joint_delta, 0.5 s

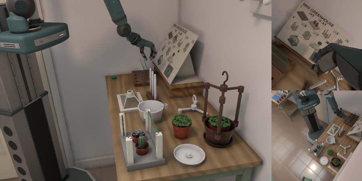R joints -46 56 104 -26 14, 462 451 214, 1 22 -98, 81 57 13, 13, tips 15 33 125, 24 61 125, 7 61 125. Torso joints 916. Base. Camera 940 -798 652, -37 82 -43, 92 39 -5

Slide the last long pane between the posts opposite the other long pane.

R409623313590665501t500500500i500500501m500501501 B500500500
